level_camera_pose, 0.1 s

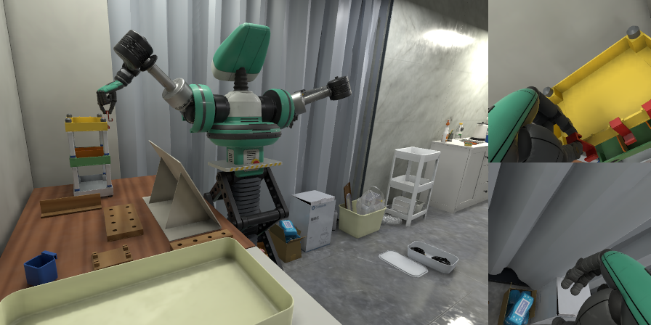R 300 183 1703, 0 100 1, -11 -1 99, 36, tips 15 21 124, 24 73 126, 6 73 126, -10 40 66, -21 39 60. L -600 97 1193, -2 100 -3, 80 4 60, 0, tips 16 -37 125, 17 -58 126, 6 -45 63, -10 -43 56, -22 -41 51. Base. Camera 479, 1 25 97, 100 -4 0
R575546676500600501489499599036t500500500i500500500m500500500r500500500l500500500 L350524548498600497580504560000t500500500i500500500m500500500r500500500l500500500 B500500500

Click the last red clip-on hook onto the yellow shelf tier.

Ri501500500 L350527548497600497581504559000t501490497i501510496r500500499l501501501
